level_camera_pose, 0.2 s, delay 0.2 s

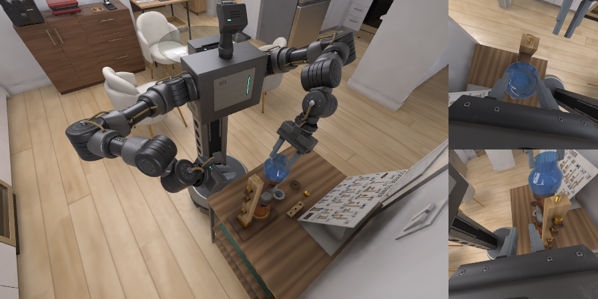R 28 574 380, 65 60 47, 58 0 -81, 24. L 197 532 402, -36 89 -26, -58 0 81, 55. Base. Camera 953, 2 77 64, 100 -2 0
R507643345565560547558500419024 L549633351464589474442500581055 B500500500

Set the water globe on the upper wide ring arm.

R507644345 L549633350464589474442500581067
